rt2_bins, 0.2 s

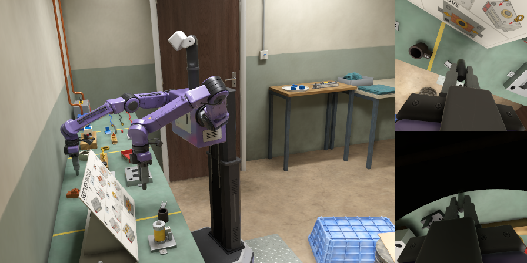R 687 -153 47, -1 0 -100, -20 -98 0, 15. L 488 360 136, 0 0 -100, 6 -100 0, 19. Base. Camera 868 1644 755, -42 -85 -31, -89 46 -4

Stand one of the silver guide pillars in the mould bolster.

0 129 128 143 127 122 139 255 128 128 128 128 128 128 255 128 128 128
